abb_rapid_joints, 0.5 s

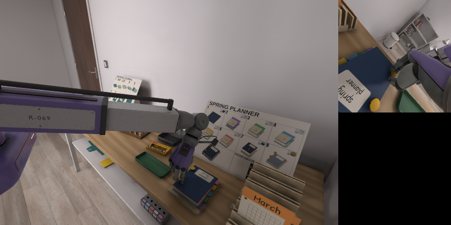R joints 12 78 214 -22 -111 136, 613 -189 54, -7 7 -100, -88 -48 2, 13, tips 15 33 122, 24 60 122, 6 62 123, -8 28 65, -17 31 56. Torso joints 693. Base. Camera 345 -559 517, 46 80 -38, 87 -49 1
MoveAbsJ [11.7,78.4,214.0,-21.5,-110.6,135.9], vmax, fine, tool0;
g_MoveTo 12.8;
Set_thumb [15.2,33.3,121.5];
Set_index [23.7,60.1,122.2];
Set_middle [6.4,62.2,123.0];
Set_ring [-7.9,28.4,64.6];
Set_little [-16.8,31.0,56.3];
Set_torso [693.4];
Set_base [0.0,0.0,0.0];

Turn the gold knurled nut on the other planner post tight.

MoveAbsJ [11.8,78.4,216.4,-21.1,-111.2,136.1], vmax, fine, tool0;
g_MoveTo 22.0;
Set_thumb [14.5,27.6,120.8];
Set_index [23.9,65.4,122.5];
Set_middle [6.3,67.7,122.1];
Set_ring [-8.0,28.4,65.5];
Set_little [-16.7,31.2,57.5];
